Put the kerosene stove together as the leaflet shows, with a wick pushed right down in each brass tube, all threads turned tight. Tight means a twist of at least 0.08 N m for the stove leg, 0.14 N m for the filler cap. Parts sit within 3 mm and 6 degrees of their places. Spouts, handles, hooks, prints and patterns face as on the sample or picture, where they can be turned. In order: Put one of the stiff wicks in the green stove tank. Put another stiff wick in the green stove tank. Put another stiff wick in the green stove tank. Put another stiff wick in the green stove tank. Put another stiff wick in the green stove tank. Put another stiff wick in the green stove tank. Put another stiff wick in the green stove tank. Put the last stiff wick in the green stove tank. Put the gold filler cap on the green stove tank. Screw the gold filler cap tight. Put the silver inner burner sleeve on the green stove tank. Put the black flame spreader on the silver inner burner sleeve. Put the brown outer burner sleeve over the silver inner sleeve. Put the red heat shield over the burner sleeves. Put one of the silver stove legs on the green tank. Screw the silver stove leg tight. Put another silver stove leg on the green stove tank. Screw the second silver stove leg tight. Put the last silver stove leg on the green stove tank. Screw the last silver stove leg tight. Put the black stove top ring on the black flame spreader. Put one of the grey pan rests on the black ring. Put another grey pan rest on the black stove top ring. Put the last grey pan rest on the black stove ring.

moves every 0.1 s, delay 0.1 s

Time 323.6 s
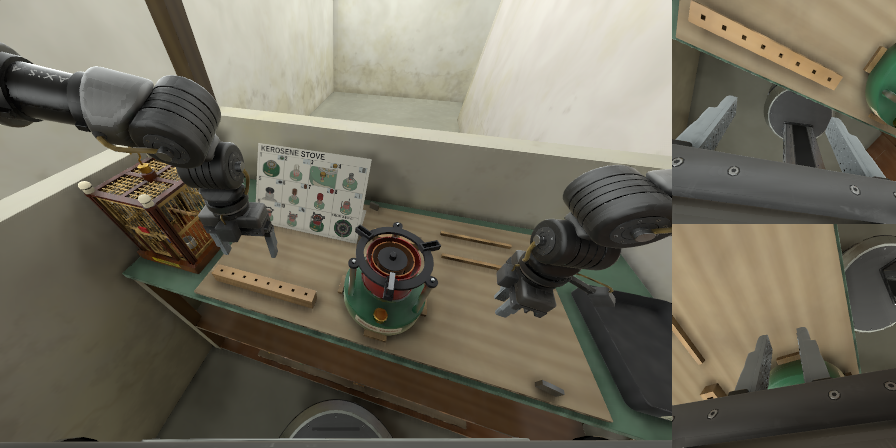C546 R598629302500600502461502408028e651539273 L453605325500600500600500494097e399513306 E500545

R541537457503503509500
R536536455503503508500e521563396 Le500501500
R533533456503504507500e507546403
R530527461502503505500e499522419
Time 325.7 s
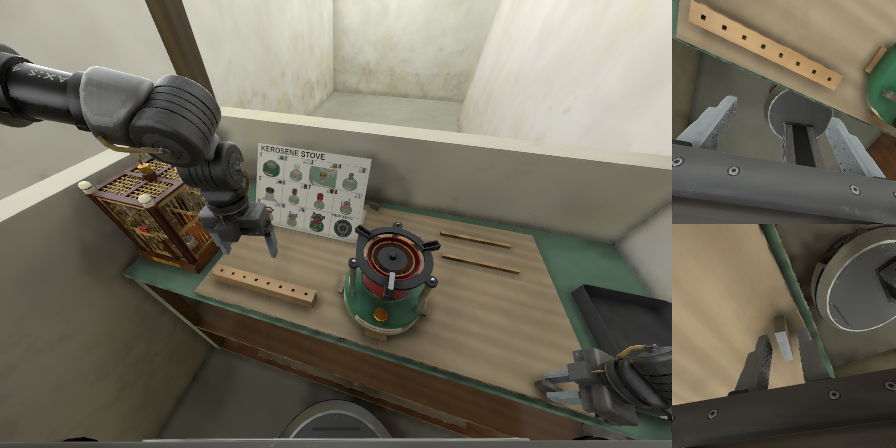C545 R623660273481598509453499412016e661565218 L453605325500600500600500494097e399513306 E500545

hold
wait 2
R500499500
R500494500
R499487502
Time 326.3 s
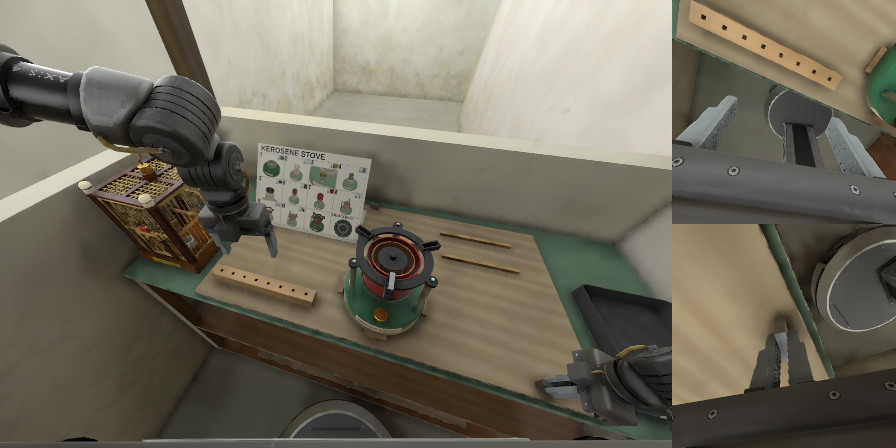C545 R623660273481598509453500412009e661565218 L453605325500600500600500494097e399513306 E500545

R495476508
R489468516500501500500
R481464530500502500500
R474464542500503500500
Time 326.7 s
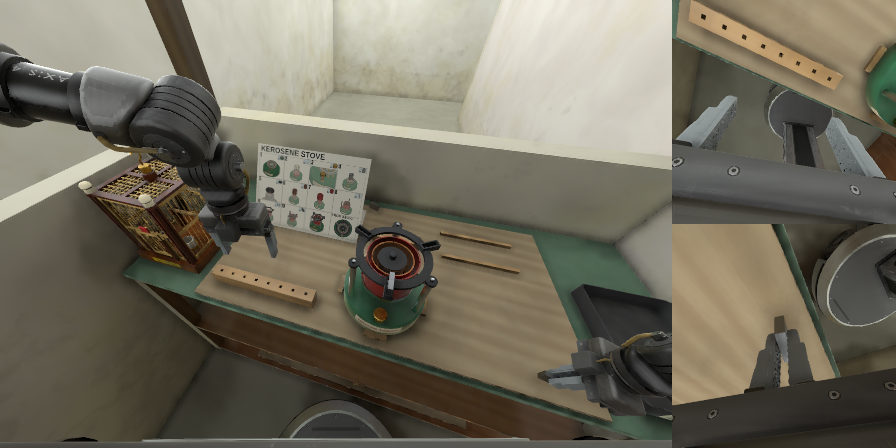C545 R618647281482598510452500412009e661563223 L453605325500600500600500494097e399513307 E500545

R468463551500504500500
R466462553499504500500
R463461551499504500500
R460459549500504500500e488472572
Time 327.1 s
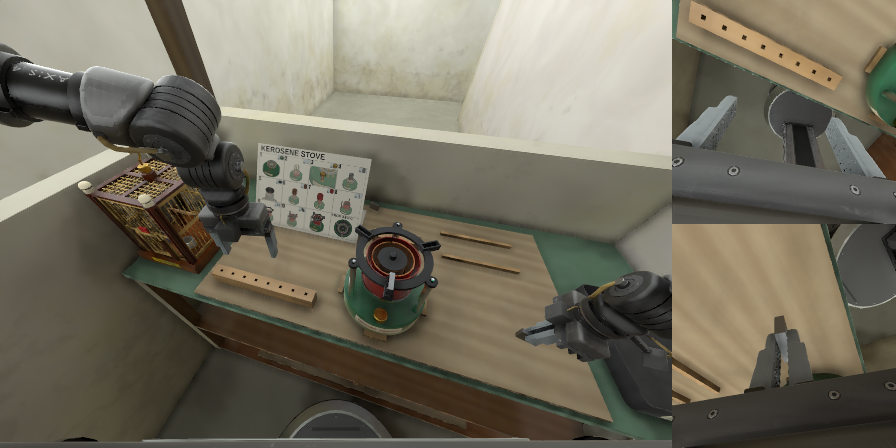C546 R604633301482598510447499415009e661557250 L453605325500600500600500494097e399513306 E500545

R458459544501504500500
R456458541500504500500
R454458540500505501500e470460559
R453458540500505501500e466455553
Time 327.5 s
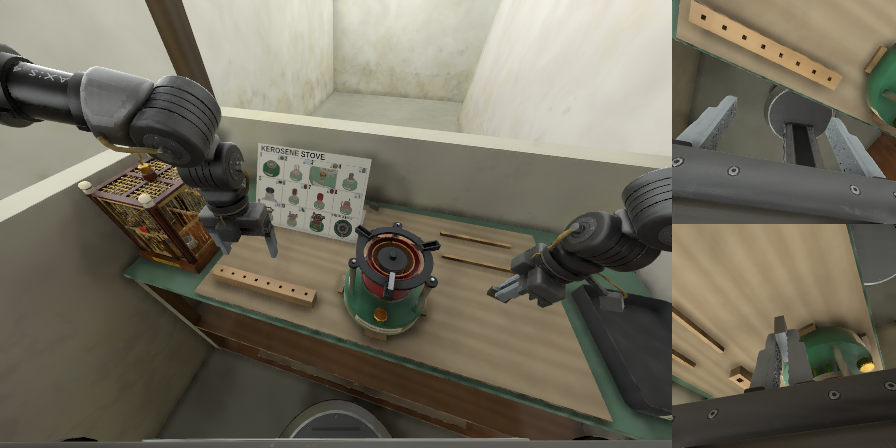C545 R590619314483598511443499418009e652544275 L453605325500600500600500494097e399513306 E500545

R453458540500504501500e461450547
R452460538500504500500e457455544
R448466538500504500500e452462544
R443476536501505500500e448473544
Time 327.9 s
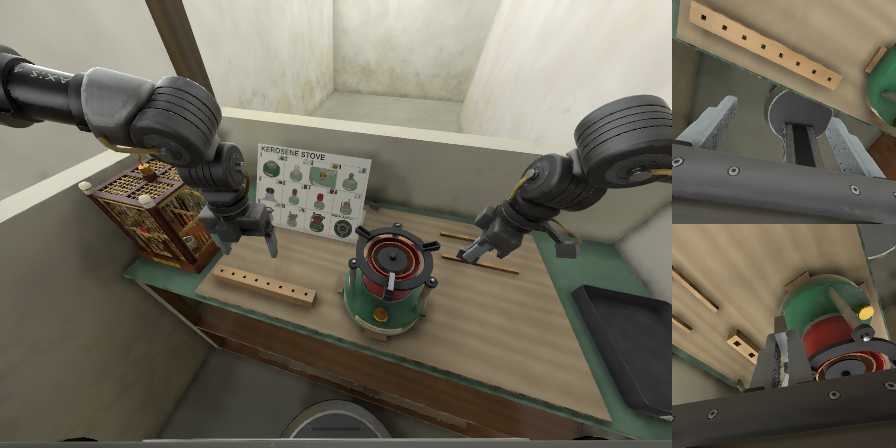C545 R571604329484598512438499421009e635527293 L453605325500600500600500494097e399513306 E500545

R437485533501505500500e444480544
R433491529501505501500e440486542
R431494524500505501500e438489538
R432495520500505501500e438491532
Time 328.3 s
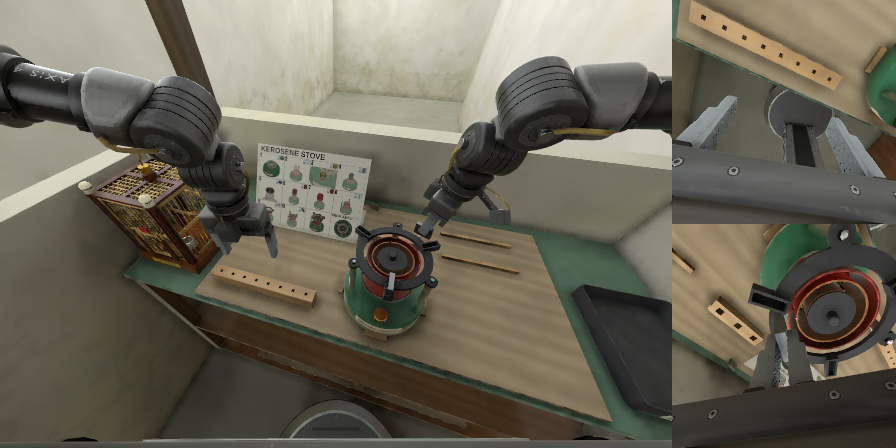C546 R546599341484598513433499426009e612520308 L453605325500600500600500494097e399513306 E500545

R437495517500504500500
R444496514501503500500
R457501511501503501500
R470508508
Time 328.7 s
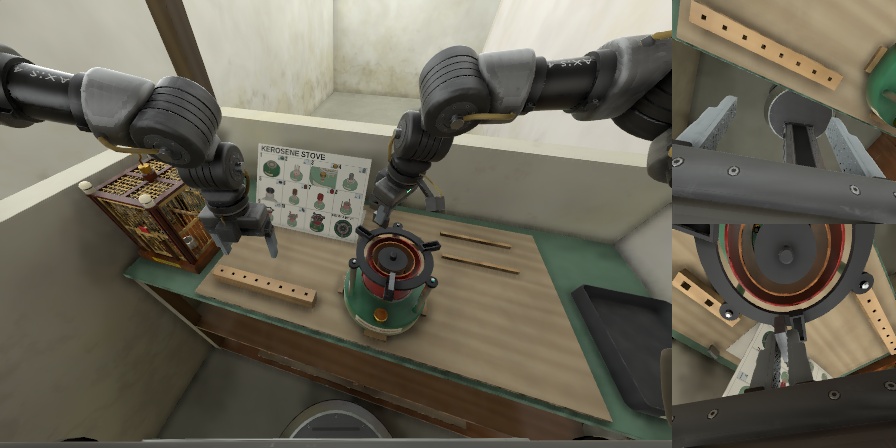C545 R523599347485598514429500429009e591518317 L454605325500600500600500494097e399513306 E500545

R483511505
R493511502
hold
hold
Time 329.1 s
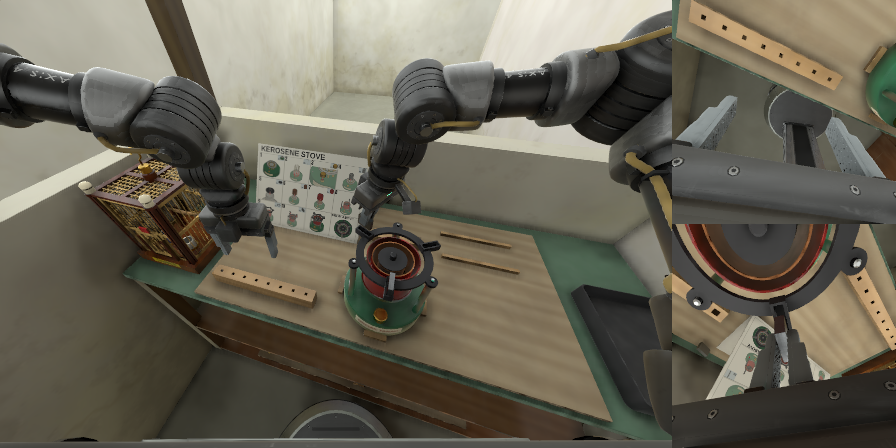C546 R519602347485598514429499430009e587521319 L453605325500600500600500494097e399513306 E500545

hold
R500500500
R500500500
R500503500500501499500
R501507499
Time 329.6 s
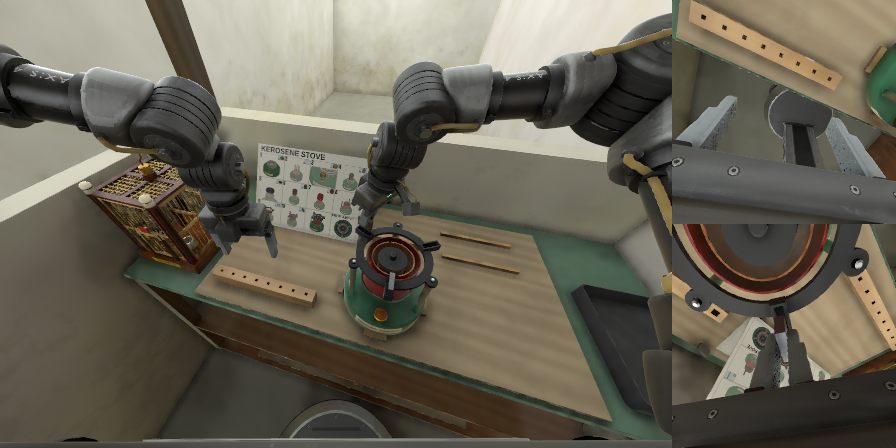C545 R519603347485598515429500430009e587521319 L453605325500600500600500494097e399513306 E500545

R501510499
R501512499
R501511500
R501510500
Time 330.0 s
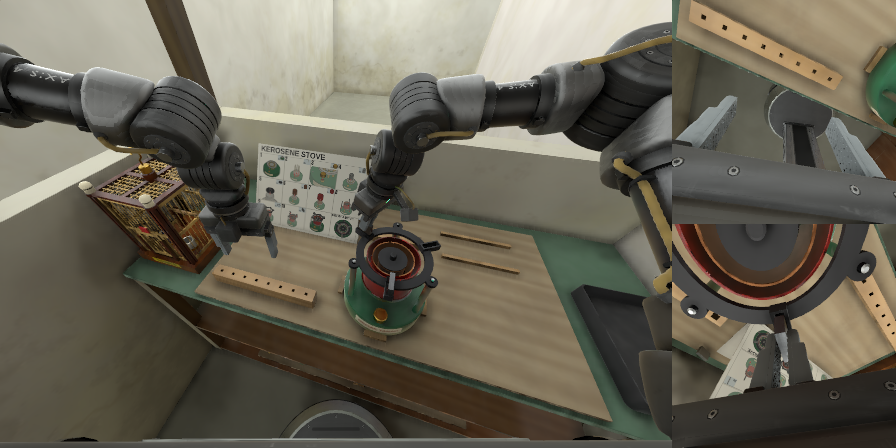C545 R519607347486598515428500430009e586524321 L453605325500600500600500494097e399513306 E500545

R500507500
hold
hold
R500501500500500500500
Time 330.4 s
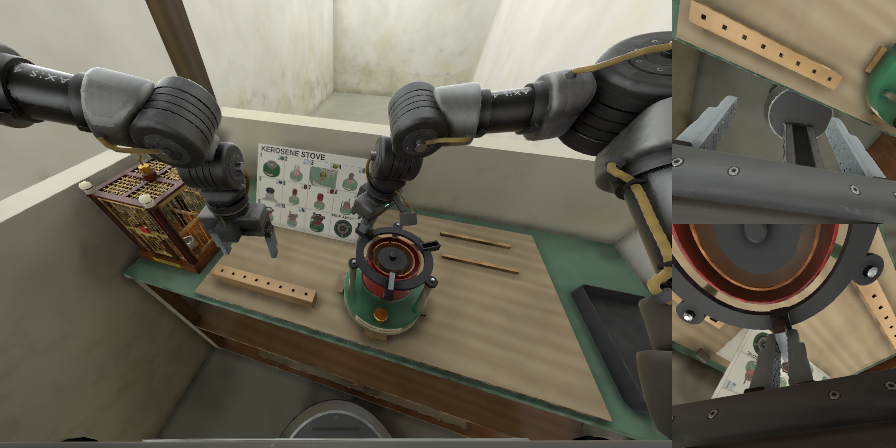C545 R519608347486598515428500430009e586525321 L453605325500600500600500494097e399513306 E500545

hold
R500502500500500500514
hold
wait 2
R500498499
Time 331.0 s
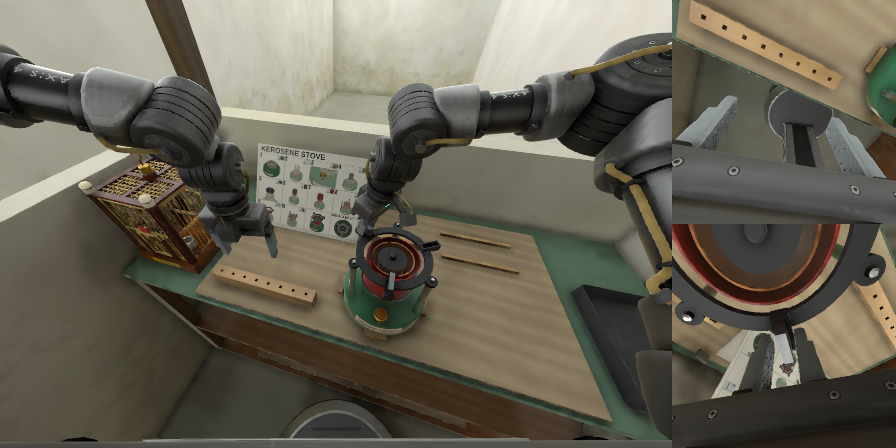C546 R519609347486598515428500430023e586525321 L453605325500600500600500494097e399513306 E500545

R500494499e499493497
R500488500
R500481500
R500476500
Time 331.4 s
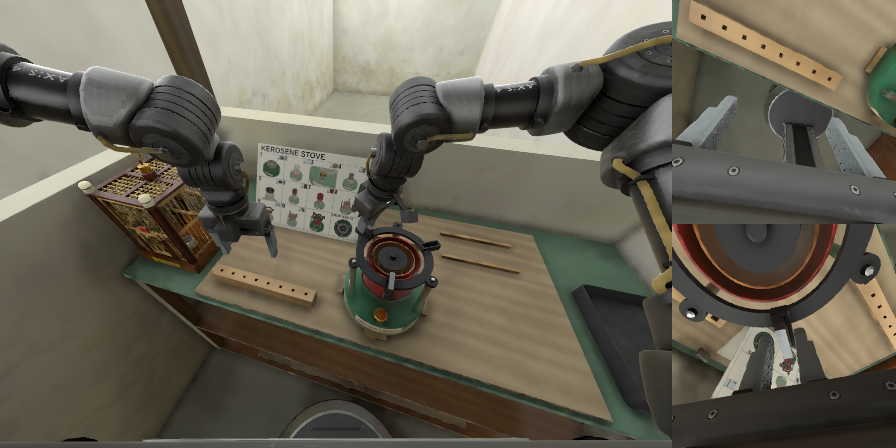C545 R519605347486598515428500430023e586522320 L453605325500600500600500494097e399513306 E500545

R500480499
R500486500
R500494500
hold
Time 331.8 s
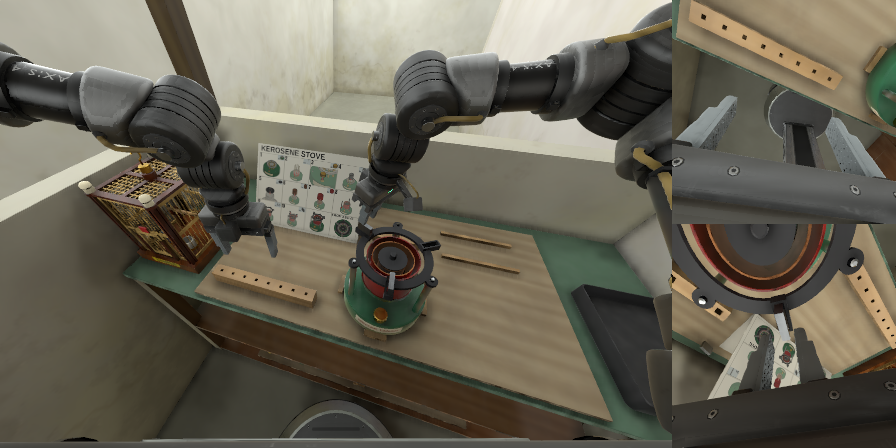C545 R519599347486598515428500430023e587518318 L453605325500600500600500494097e399513306 E500545

hold
B500500501
B500500508
R500499500 B500500520
R499499500 B500500536
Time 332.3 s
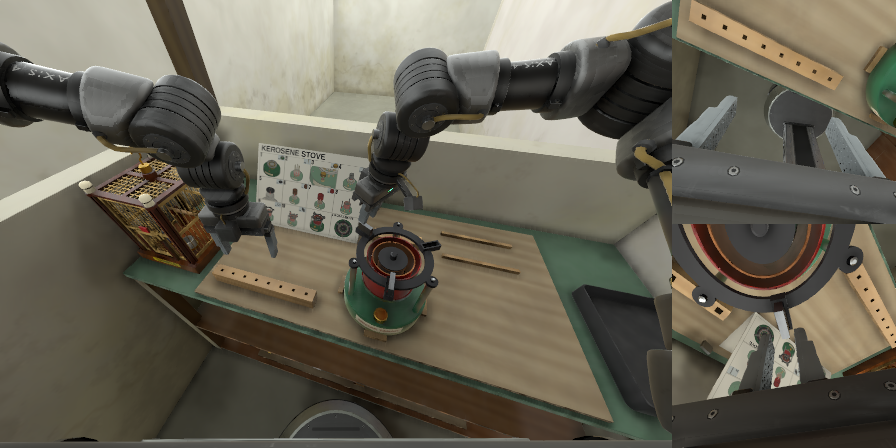C545 R519599347485598515428500430023e585518319 L453605325500600500600500494097e398513305 E500545

R497499500 B500500550
L497500499 B500500561
R497500500 L497500499 B500500570
B500500575
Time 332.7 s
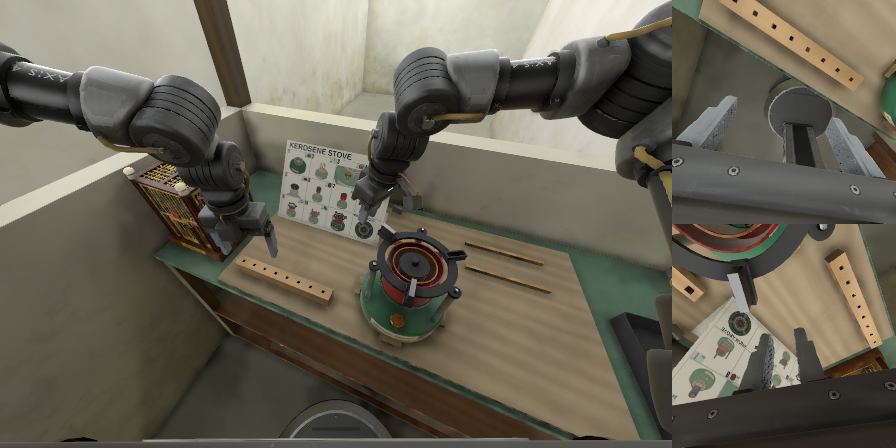C546 R519599347485598515428500430023e583518320 L453605324500600500600500494097e396513303 E500545

B500500579
B500500577
B500500574
B500500569
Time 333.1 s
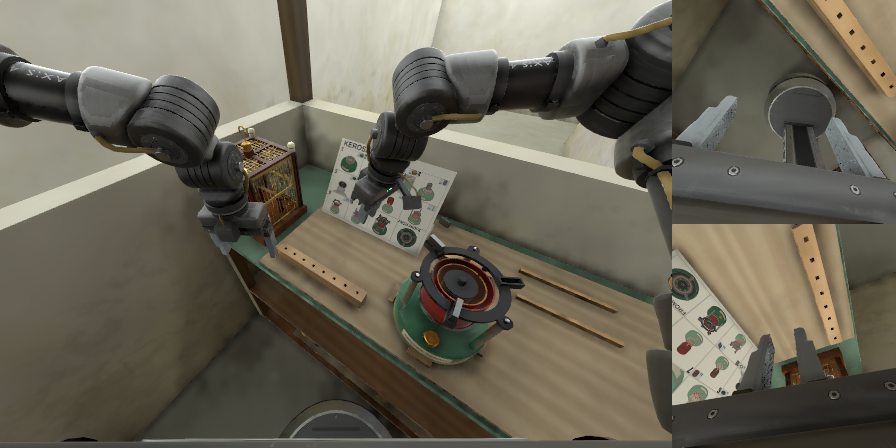C546 R519599347486598515428500430023e583518320 L453605324500600500600500494097e396513303 E500545

B500500559
B500500546
B500500533
R503500499 B500500519
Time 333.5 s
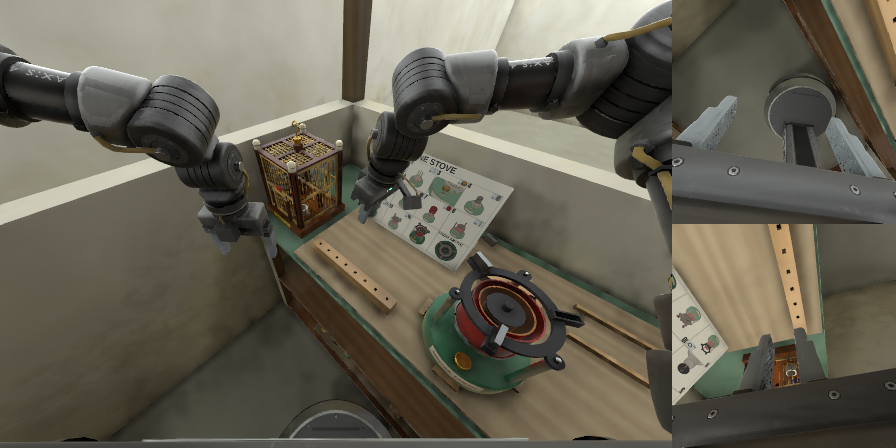C545 R519599347486598515428500430023e586518318 L453605325500600500600500494097e399513306 E500545

L502500500
L503500501
hold
hold
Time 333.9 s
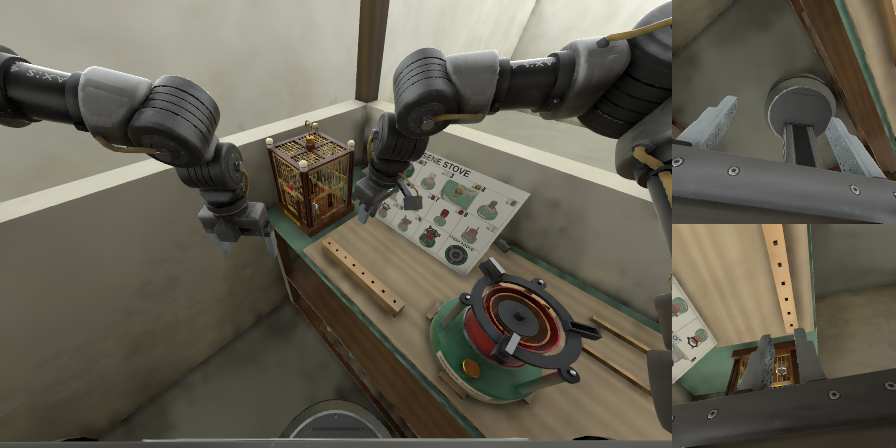C545 R519599347486598515428500430023e586518318 L454605325500600500600500494097e399513306 E500545

L499500499
hold
hold
R501500500
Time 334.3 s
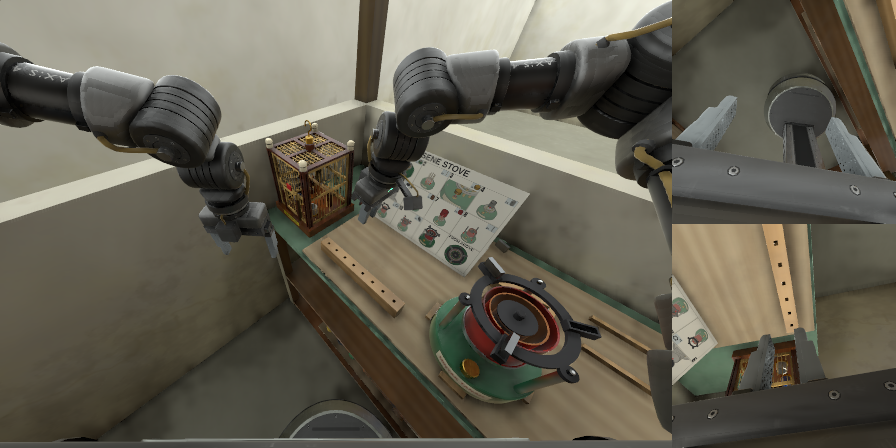C545 R519599347486598515428500430023e587518318 L454605325500600500600500494097e399513306 E500545

hold
hold
hold
E492501
E469502
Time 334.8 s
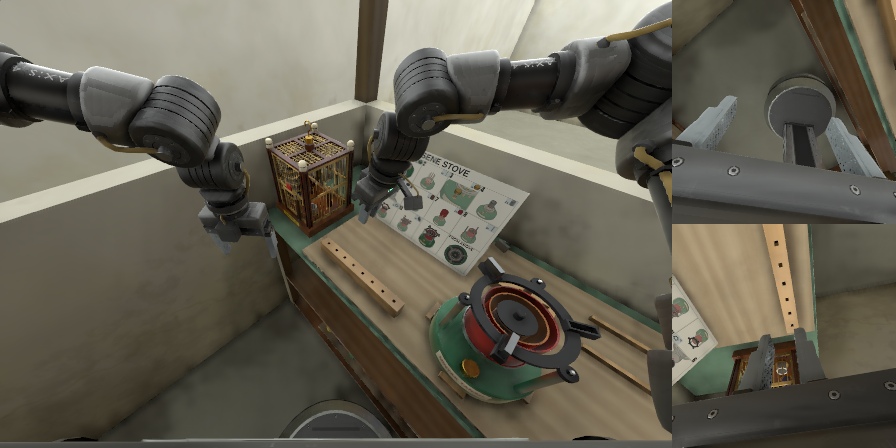C546 R519599347486598515429500430023e586518318 L453605324500600500600500494097e399513306 E500545

E436505
E402508
E377510
E366510
